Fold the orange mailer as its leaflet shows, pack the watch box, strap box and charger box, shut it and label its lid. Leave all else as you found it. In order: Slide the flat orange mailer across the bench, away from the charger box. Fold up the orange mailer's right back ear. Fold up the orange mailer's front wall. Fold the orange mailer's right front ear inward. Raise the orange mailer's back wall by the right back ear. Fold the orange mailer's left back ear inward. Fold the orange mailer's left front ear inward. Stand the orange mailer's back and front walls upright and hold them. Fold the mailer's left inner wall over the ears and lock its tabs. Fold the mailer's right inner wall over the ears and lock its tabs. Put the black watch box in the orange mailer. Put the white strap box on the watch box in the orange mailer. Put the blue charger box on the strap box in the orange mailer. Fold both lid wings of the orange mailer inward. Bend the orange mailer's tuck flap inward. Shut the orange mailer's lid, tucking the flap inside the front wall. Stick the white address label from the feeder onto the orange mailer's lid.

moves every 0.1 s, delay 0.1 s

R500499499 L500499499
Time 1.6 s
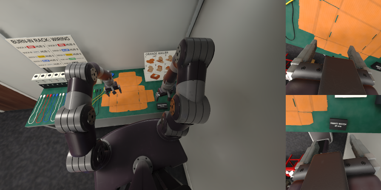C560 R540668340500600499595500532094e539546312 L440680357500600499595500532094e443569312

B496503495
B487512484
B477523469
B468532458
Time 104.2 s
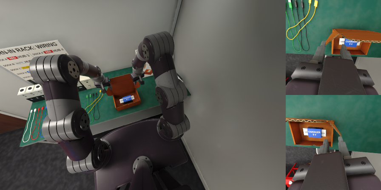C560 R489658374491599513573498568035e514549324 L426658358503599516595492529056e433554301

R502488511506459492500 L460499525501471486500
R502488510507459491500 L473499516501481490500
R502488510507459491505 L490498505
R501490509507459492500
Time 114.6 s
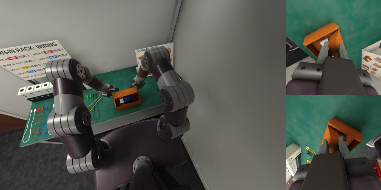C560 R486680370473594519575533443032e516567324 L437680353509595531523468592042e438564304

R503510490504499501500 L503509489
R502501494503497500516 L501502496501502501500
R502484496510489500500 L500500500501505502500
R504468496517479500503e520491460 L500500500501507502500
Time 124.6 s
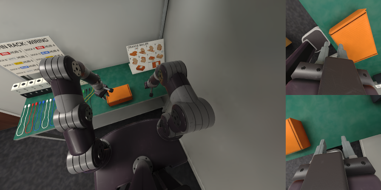C560 R516678376490589544599507507047e530570311 L425675344500600500540500592029e433559308

R501499500
hold
R502499500501501500497
R515501512504513506500e505505507
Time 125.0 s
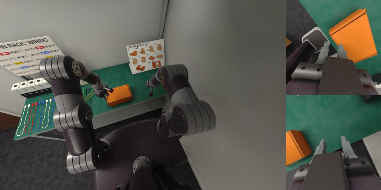C560 R517678377491588546600508503047e531570311 L425675344500600499540500592029e434559307

R530503528509529514500e510509518
R543504539513540521497e515513523
R550502540515543524500
R558499537518543524497
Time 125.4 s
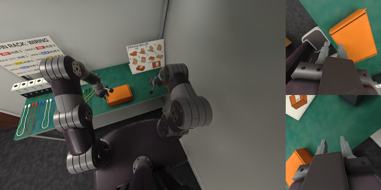C560 R530680389496580559588531465041e536575319 L425675344500600500540500592029e434559307

R562496532520542525500
R565495526521540526497
R567493522523538526500e524521514
R556491520524533526497e520521512 Le499501501
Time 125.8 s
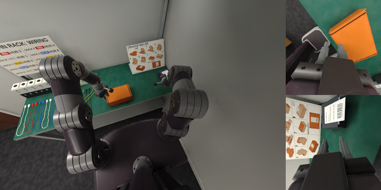C560 R556679403510562578537570439035e546584324 L425675344500600500540500592029e434559307

R535489522525527527500
R519495517525511521500
R515507506524492510500
R514517496522479503500
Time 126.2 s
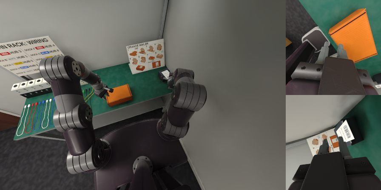C560 R570677412515537592494593463032e554597327 L425675344500600500540500592029e434559307

R513521492522475501500
R512524491520476500500
R510527490518478500500
R507526491512485500500
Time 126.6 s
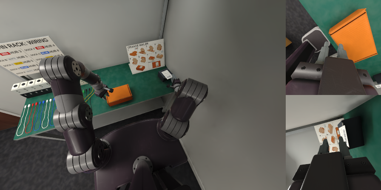C560 R575686410481508598500600492032e570624325 L425675344500600500540500592029e433559307

R502524493506493500500
R500516496
R499507498
R500501499500501499500
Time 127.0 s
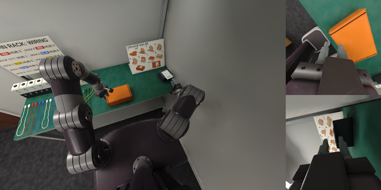C560 R576695408471499596499600500032e573636324 L425675344500600500540500592029e433559307

hold
hold
hold
R492498510
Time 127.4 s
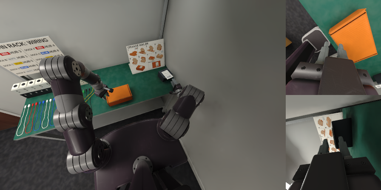C560 R576695408472500596500600500032e573636324 L425675344500600499540501592029e433559307

R485497520
R485498520499501500500
R490499515
R494498510
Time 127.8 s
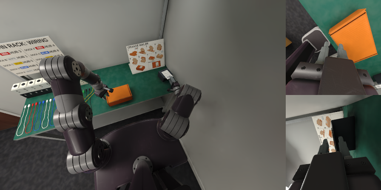C560 R571695416473501596500600499032e569637328 L425675344500600499540501592029e433559307

R496498506500500500468
hold
hold
hold
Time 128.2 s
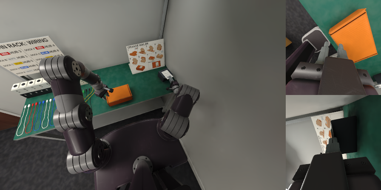C560 R570695418472501596500600499000e568637329 L425675344500600499540501592029e433559307

R499498499
R499494499
R500490498
R501483495
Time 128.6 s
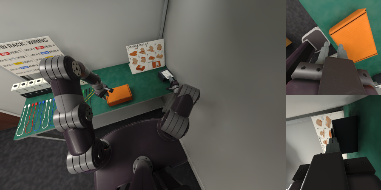C560 R570693418472501596500600499000e568635329 L425675344500600499540501592029e433559307

R501476490
R494469481e498466492 Le501501501
R484468472500500499500
R466477471499501499500
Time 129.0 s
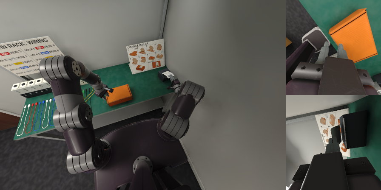C560 R568682411473502596501600498000e567620326 L425675344500600499540501592029e433559307

R449490474499501500500
R441497476499501500500
R441498476499501499500e466484508 Le500500500
R441499476499501499500e464485514 Le500500500
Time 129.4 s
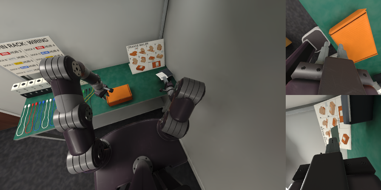C560 R546680400476505597502600495000e554610326 L425675344500600499540501592029e434559307

R441499476499501499500e458489513 Le501500500
R441498476499501500500e451492508 Le501500500
R441498475499501500500e445494504 Le500500500
R440498475498501499500e441495496
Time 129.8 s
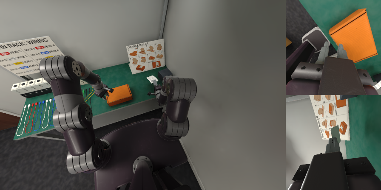C560 R521679390479508597503600492000e534606330 L425675344500600499540501592029e434559307

R440499475498502499500e437496487 Le499499502
R442499475
R442499475498501500500 L500500501500498499490
R442498476498502499500 L499502516500486496500
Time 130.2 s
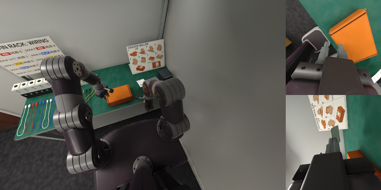C560 R497680379481511598504599490000e509605321 L425676344500600499539500592025e434560308

R442499475498502499500 L498506532500473492485
R442500475497501499500 L497508540500467491500
R443499476497501500500 L497508542501466490491
R443499475498502500500 L498508542501465490500
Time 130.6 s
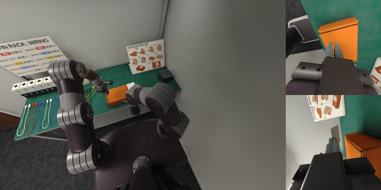C560 R472680369484514598505599486000e490603306 L424680360512599502495499600000e429570314

R446498476498501499500 L498507539501468491500
R455498480498501499500 L499504524501480494500
R467499485498501500500
R483499492 L501499501
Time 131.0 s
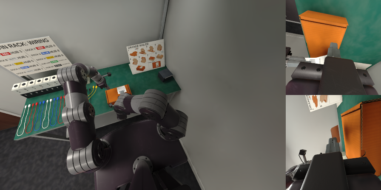C560 R453680360487517598506599484000e480604296 L423682371520598507466501594000e427579317

L502499500
hold
R502499500
hold
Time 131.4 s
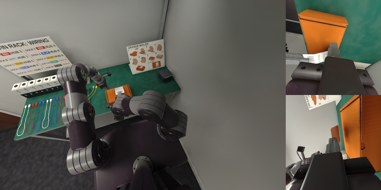C560 R451680360487517598506598483000e479604296 L423682371520598507466500594000e427579317

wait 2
R502499500 L502498499
hold
L502499500
hold
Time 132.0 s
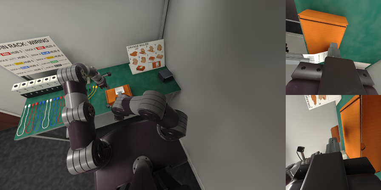C560 R452680360487517598506598483000e480604296 L424682371520598507466500594000e427579317

hold
R502510498 L515502504
R503521497 L530505509
R503523498 L537507512
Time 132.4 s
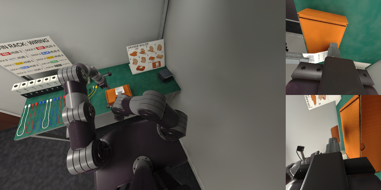C560 R452683360487517598506598484000e479609296 L428683373520598507466500594000e431580319

R502519499500500499500 L537507512
R501514499 L534512510
R501510498 L529517509
R501507499 L518519505
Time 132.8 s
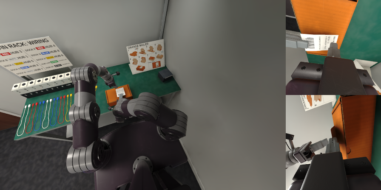C560 R452691360487517598507598484000e478615296 L442687378519598507466500594000e439586322

R501504499 L506517501
R500501499 L501513500
R500500499 L500509499
L500506499
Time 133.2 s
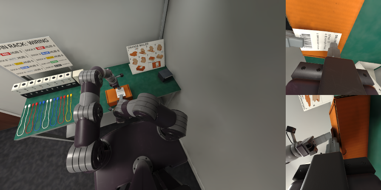C560 R452693359487517598507598484000e478617296 L445695379520598507466500594000e439591324

L500504499
L501503499
hold
hold
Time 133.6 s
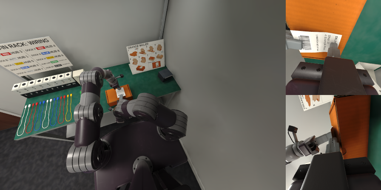C560 R452693360487517598507598484000e478617297 L445695379520598507466500594000e439592324

R501497499500500501514
R501495498
R503496494
R505497488
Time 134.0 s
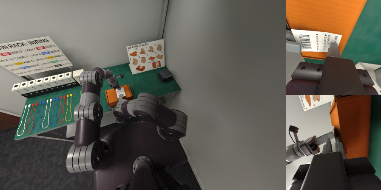C560 R452692359487517598506598484014e478615296 L445696379520598507466500594000e439592324

R508499478 L502502496
R510501472 L503502491
R507509480 L506503483
R503516492 L509503477499501500500
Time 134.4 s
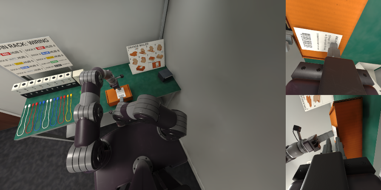C560 R455692350486517598506598484014e478616289 L445696377519598508466499594000e440589323

R501512499 L511503473
R500504502 L511503471
L511504469
L511504469
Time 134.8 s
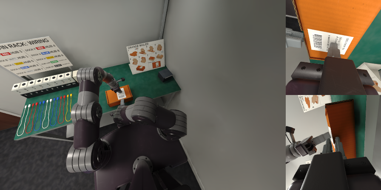C560 R456696350487517598506599484014e478619289 L449696367519598508466499594000e442582321

L510504472
L509504474
L507504479
L505502485
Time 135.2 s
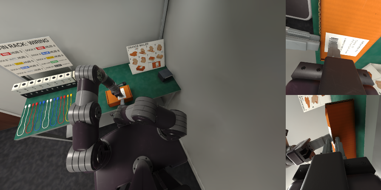C560 R455696350487517598506598484014e478619290 L452696358519598509466498594000e444578320

L504496490
R504498501500500500524 L500486495498500500540
R520492504 L488469503500500500540
R538486508500501500540 L474458504500500500540
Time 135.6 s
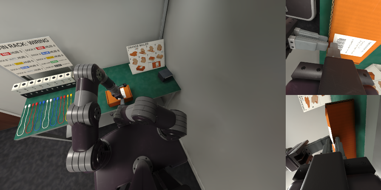C560 R456696350486517597506598484030e479617290 L453692356519598508466498594024e443572317

R549484515500502500529 L460464490497500500534
R548482517500501500538 L450468487499500500540
R546482514500501500500 L447477483499501500523
R543482513 L448481482
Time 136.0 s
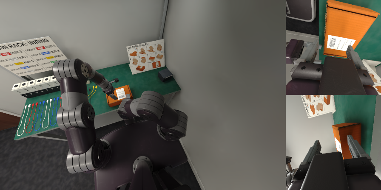C560 R475689355486517597507598484094e487609299 L435677353520598508466499594094e431563309

R528489507 L467489487499500501500
hold
R503499500 L499499499
hold
